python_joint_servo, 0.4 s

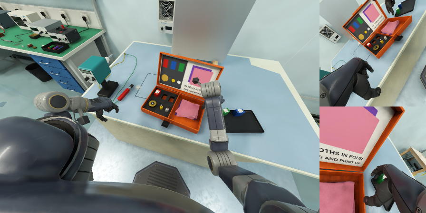R joints -5 34 -17 89 -23 -102 53, 552 -155 91, 0 0 -100, 76 -65 0, 64, tips 15 7 125, 24 86 125, 6 86 125, -10 40 66, -21 39 59. L joints 107 28 -56 128 66 -110 -33, 298 339 142, 0 0 -100, -90 43 0, 33, tips 15 -14 124, 15 -80 126, 7 -44 74, -10 -40 66, -22 -39 59. Torso joints 522. Base. Camera 101 21 615, 55 16 -82, 28 -96 0
right.servo_j([-0.088, 0.599, -0.302, 1.547, -0.397, -1.772, 0.922])
right.gripper.move(0.064)
right.move_thumb(0.015, 0.007, 0.125)
right.move_index(0.024, 0.086, 0.125)
right.move_middle(0.006, 0.086, 0.125)
right.move_ring(-0.010, 0.040, 0.066)
right.move_little(-0.021, 0.039, 0.059)
left.servo_j([1.860, 0.496, -0.984, 2.228, 1.150, -1.917, -0.572])
left.gripper.move(0.033)
left.move_thumb(0.015, -0.014, 0.124)
left.move_index(0.015, -0.080, 0.126)
left.move_middle(0.007, -0.044, 0.074)
left.move_ring(-0.010, -0.040, 0.066)
left.move_little(-0.022, -0.039, 0.059)
torso.move(0.522)
base.move(0.000, 0.000, 0.000)

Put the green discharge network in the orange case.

right.servo_j([0.091, 0.614, -0.253, 1.507, -0.397, -1.718, 0.866])
right.gripper.move(0.065)
right.move_middle(0.006, 0.087, 0.125)
left.servo_j([1.862, 0.494, -0.986, 2.227, 1.147, -1.917, -0.574])
left.gripper.move(0.034)
left.move_middle(0.007, -0.043, 0.074)
left.move_little(-0.021, -0.039, 0.059)
